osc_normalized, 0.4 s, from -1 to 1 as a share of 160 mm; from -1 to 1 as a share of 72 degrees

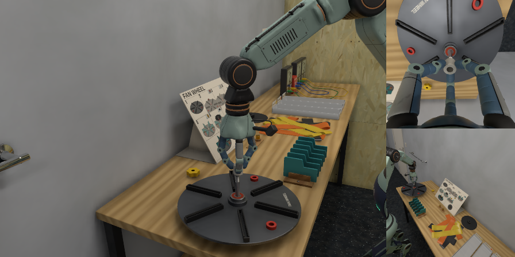R 452 278 149, 1 0 -100, 64 77 0, 19, tips 0 -19 146, 15 9 145, -14 8 145. Base. Camera 269 1003 529, 36 -87 -34, -93 -37 -6

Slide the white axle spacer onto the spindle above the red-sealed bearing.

[-0.001, 0.002, -0.073, 0.000, 0.000, 0.000, 0.95, 0.000, 0.000, 0.000, 0.000, 0.000, 0.000, 0.000, 0.000, 0.000, 0.000, 0.000, 0.000]
